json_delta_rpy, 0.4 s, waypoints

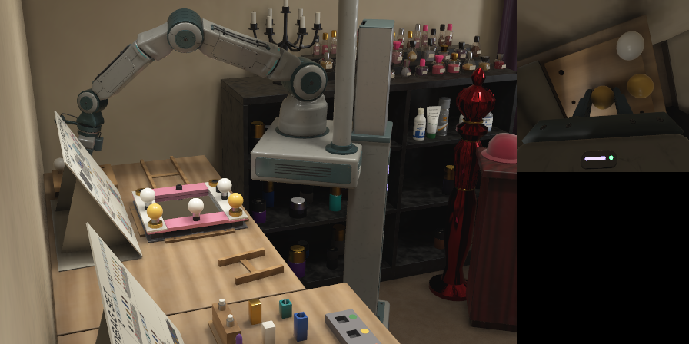R 693 215 39, 21 7 -98, 33 -95 0, 38. Base. Camera -247 1867 760, 22 -90 -37, -97 -23 0

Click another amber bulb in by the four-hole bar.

{"arm": {"position": {"x": 0.0, "y": 0.0, "z": 20.0}, "rotation": {"roll": 0.1, "pitch": 0.0, "yaw": 0.2}, "grip": 0.25}, "base": {"forward": 0.2, "left": 0.0, "turn_left": 0.0}}
